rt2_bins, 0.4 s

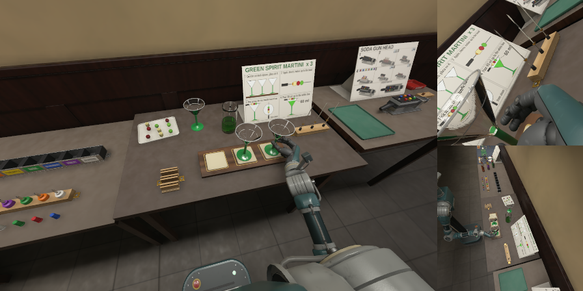R 516 -374 905, 93 34 -14, 33 -94 -10, 23, tips 15 28 125, 24 66 126, 7 66 125, -10 41 64, -22 39 56. Base. Head -13 49. Camera 127 -21 1414, 64 -14 -76, -22 -98 0

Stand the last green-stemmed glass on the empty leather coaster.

0 124 126 128 128 128 128 189 128 126 128 128 130 128 128 130 128 128 128 130 128 128 130 128 128 128 128 128
